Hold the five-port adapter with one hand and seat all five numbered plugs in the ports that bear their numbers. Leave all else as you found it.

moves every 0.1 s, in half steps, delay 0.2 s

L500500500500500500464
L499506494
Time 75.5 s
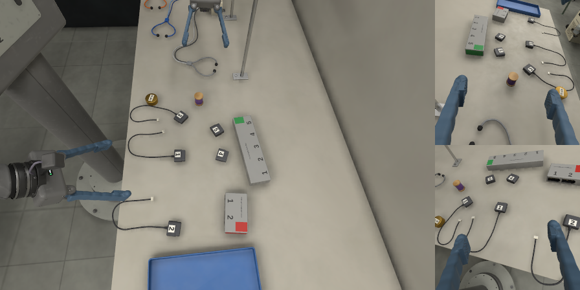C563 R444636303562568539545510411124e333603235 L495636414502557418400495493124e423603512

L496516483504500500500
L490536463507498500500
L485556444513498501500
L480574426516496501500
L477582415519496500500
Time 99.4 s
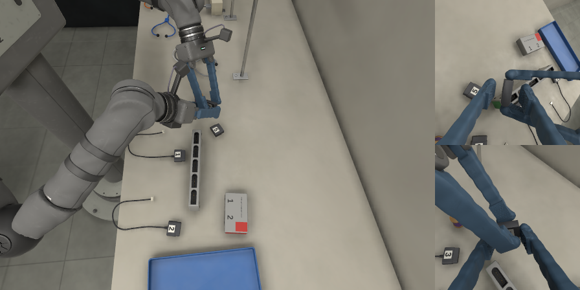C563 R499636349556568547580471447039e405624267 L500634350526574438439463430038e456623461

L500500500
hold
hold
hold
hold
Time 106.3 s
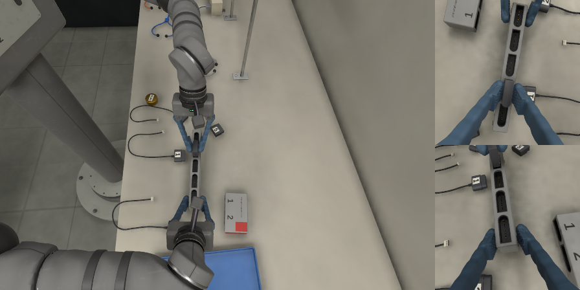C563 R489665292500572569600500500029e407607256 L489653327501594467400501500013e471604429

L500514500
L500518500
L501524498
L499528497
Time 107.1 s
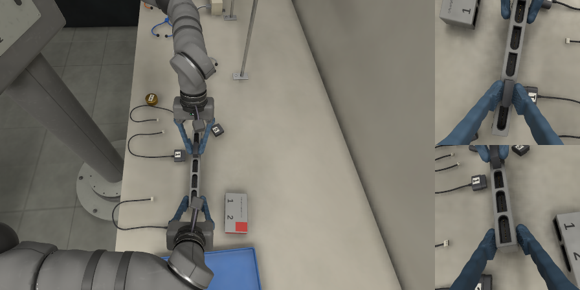C563 R489665291500572569600500500029e407607256 L489656326500594467400500500013e470605428

L500504500
L499500502
L499498502
hold
L500498500
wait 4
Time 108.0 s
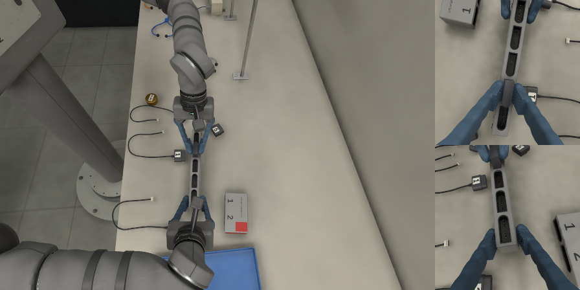C563 R489665292500572569600500500029e407607256 L489656327500595467400500499013e470605429

hold
hold
R498500499500500500523 L500496500500500500517
hold
hold
R500500500 L500498500
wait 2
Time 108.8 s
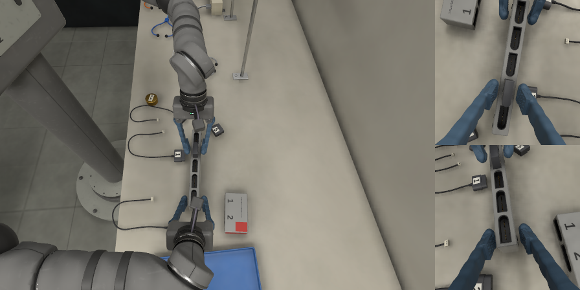C563 R489665292500572569600500500038e407607256 L489655326500595467400500499030e471604429

R500496496 L501496503
R500488488 L501486506
R503472476500502500500 L501468514499502497508
R505456465500504500503 L499448525499506494500e509480527
R517442468497508501503 L496436540498512487500
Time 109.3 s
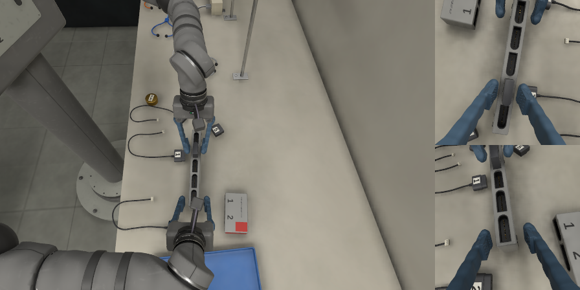C563 R489665291500572569600500500052e407607256 L489655327500595467400500499030e471604429

R534436486495516504503 L494432552496520479500
R552438515491524506503e517484506 L493434561495526474500
R564444544489532507500 L491436567495530471500
R563460569487538506500 L493438569496534469500
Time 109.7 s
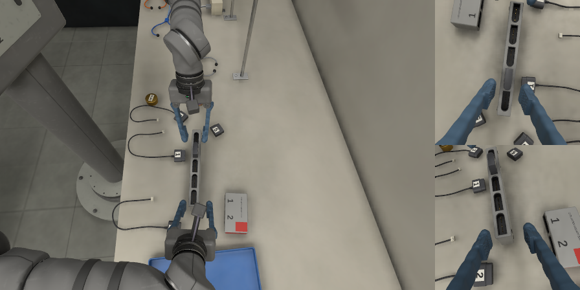C563 R492656286503573568600501495052e408602254 L489645333505594466400507505038e472600436

R552480586486542508500 L492438570494534468500
R534500601486544508500 L492438570494534468500
R521516611487544506500 L490438569494534468500
R512526618487542506500e500550531 L490438569494534468500
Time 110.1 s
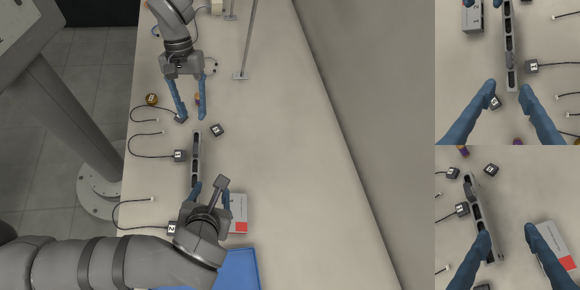C563 R501649294511578562597504478055e411602256 L488635343514591462405524521038e473594451

R509530618487542506500e508548540 L490438569494534468500
R508530620486542508500e519542549 L493438569496534469500
R506530619486542508500 L492440566495532471500
R506532619486542508500 L493448557495528474500
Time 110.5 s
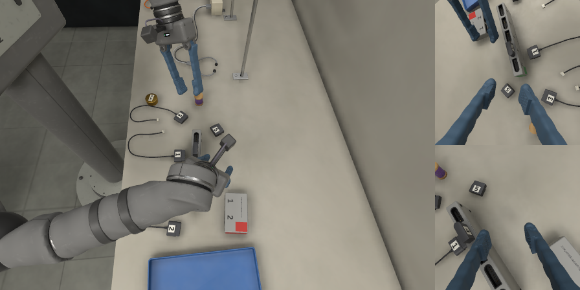C563 R505652315523584549587505451055e411610261 L486623356525585453420545539038e469589468

R506530619486544508500e543512567 L493462542495520481500
R508530617487542506500e553488566 L495476527498514487500
R506528612487540506500e561466561
R503524594490534505500e556456553
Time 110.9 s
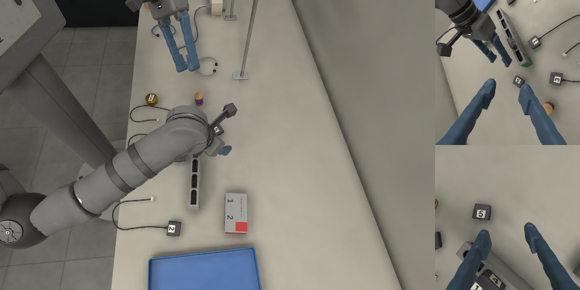C563 R506658336529589535572504430055e417615271 L484614367529579446436558550038e463585482

R502518569492526505500e546458543
R503512542495516504500e530468528
R502506520
hold
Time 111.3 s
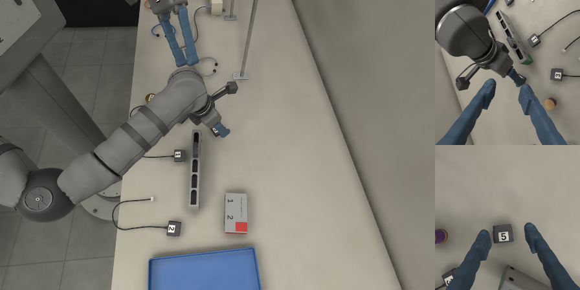C563 R507662353532592522555500417055e426609281 L484612368530578445439560552038e462585484

hold
hold
hold
hold
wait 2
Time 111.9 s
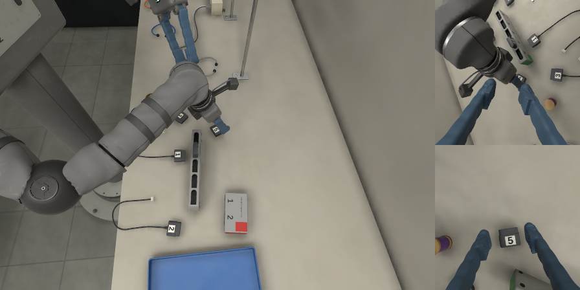C563 R507663356532593520553500415055e428606283 L484612368530578445439560552038e462585484

R500512500 L500502500
R500524500e498502499
R497540501e498502499
R497546501e497506501
R498540499
R500530500
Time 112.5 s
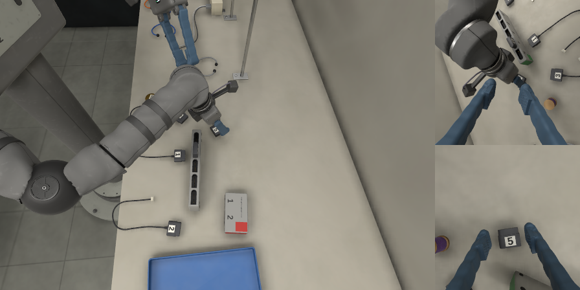C563 R507666356532593520553500415055e428607283 L484613368530578445439560552038e462585484

R500518500
hold
hold
R500500500500500500460
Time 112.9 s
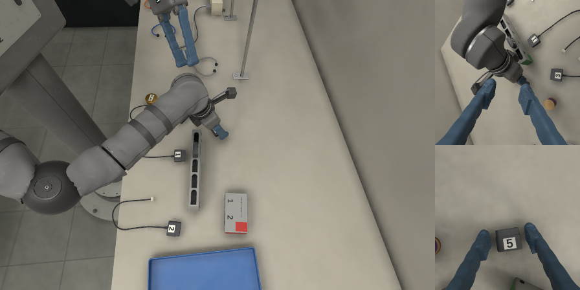C563 R507672356532593520553500415055e428608284 L484613368530578445439560552038e462585484

R500500500500500500460
R500500500500500500460
hold
R500500500500500500460
R500500500500500500490
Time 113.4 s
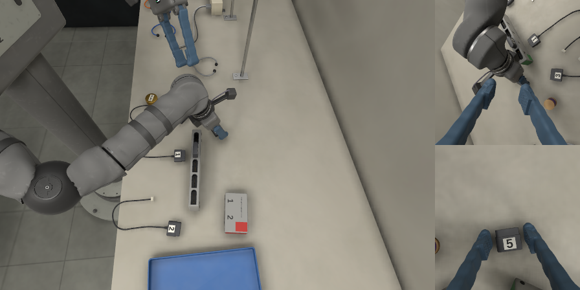C563 R507672356532593520553500415051e427609284 L484613368530578445439560552038e462585484

R500500500500500500490
R500500500500500500490
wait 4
R500488500
R500474500500502500500
R500458500501506503500 L500500500498502499500
R497450498502510508500
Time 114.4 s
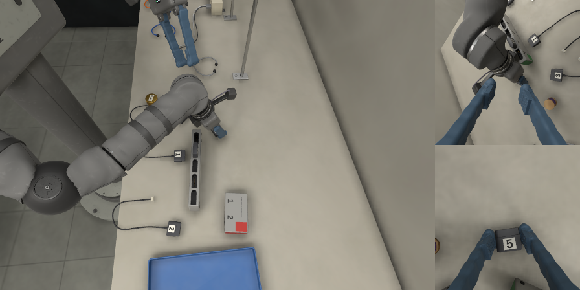C563 R507672356532593520553500415039e427609284 L484613368530578445439560552038e462585484

R495450497502518515500 L502500501499502497500
R492454498504524521500
R490464496505530526500 L500500500499502497500
R490468496505532529500
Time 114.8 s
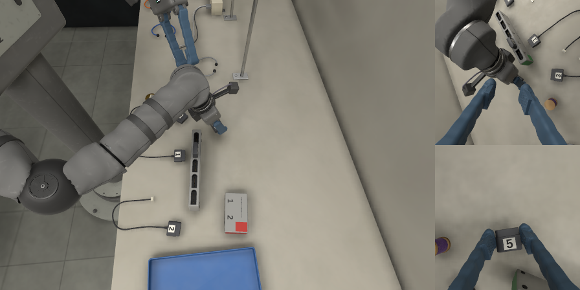C563 R507664355530594519548503412039e429604283 L484613368530578444440561552038e461585485

R489470495505534529500 L500500500499502497500
R489470495505534529500
R488470497505534529500 L500500500499502497500
R490470496505534529500
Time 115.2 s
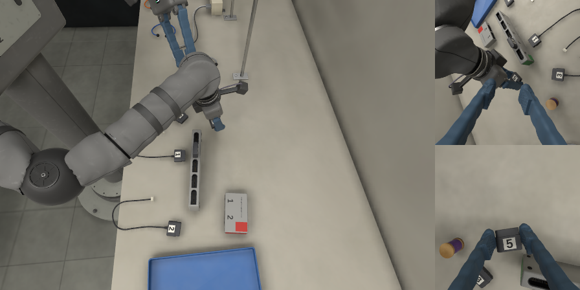C563 R505658355518597518529512405039e433599286 L484612368530577444442562553038e461585485

R490470496505534529500 L500500500499502497500
R489470498505534529500
R489470495505534529500 L500500500501504498500
R489472495505536529500
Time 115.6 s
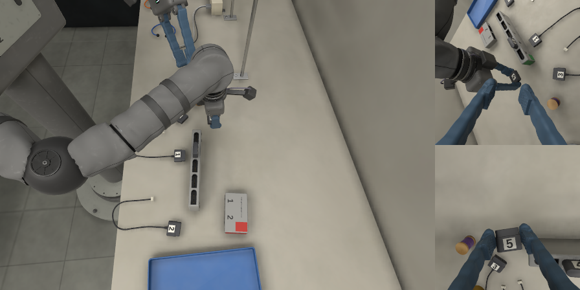C563 R503653354504598519507519402039e435594289 L484612368531576443443563553038e461585486

R490470496507536528500 L500500500499502497500
R489470498507534528500 L501500498498502499500
R489470498505534529500 L503506495498502499500
R489470498505534529500 L507516488
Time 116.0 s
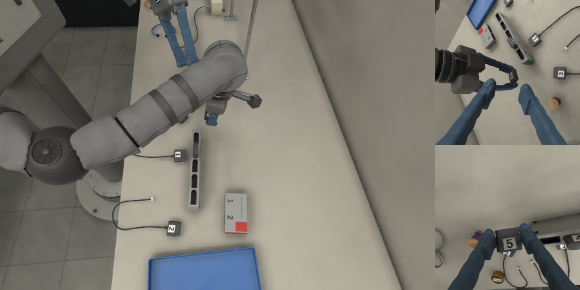C563 R501648353492597523482521404039e437591292 L484612368531576443445563554038e461585486

R489470498505534529500 L514534473499502497500
R490470496507534528500 L520552460
R490472496507532528500 L526564450
R492472498506530525500 L527568449500500500500
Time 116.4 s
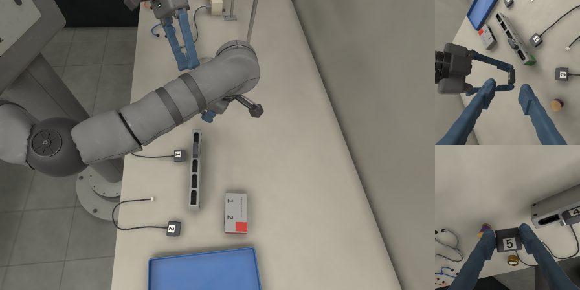C563 R499643353481594529460520411039e439588295 L485615366531576442445564554038e461587485

R494478499504524521500 L522554457
R496484500502516515500 L514540469
R497492501502508508500 L508522484
R497496501501504503500
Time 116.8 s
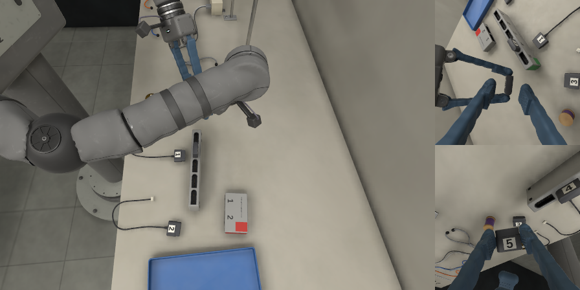C563 R498638353473589537441515420039e439586296 L490626358530576442446564555038e464593477

hold
hold
hold
L506508499
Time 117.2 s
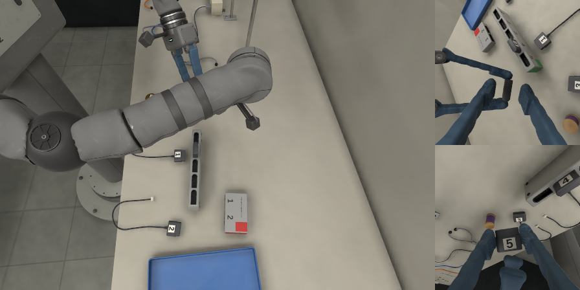C563 R498637353472588538438513423039e439586296 L491629356531575442446564555038e464595476

L512516496
L520526491
L525530487
L522528488
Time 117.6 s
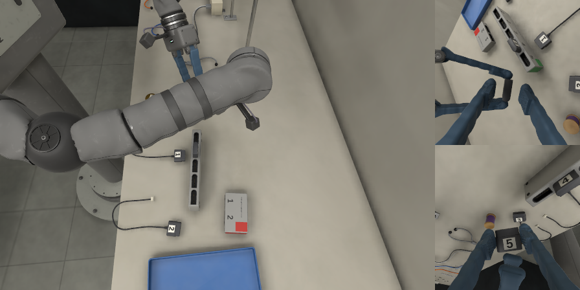C563 R498637353472588538438513423039e439586296 L492630356531575442446564555038e464596475

L518524490
hold
hold
hold
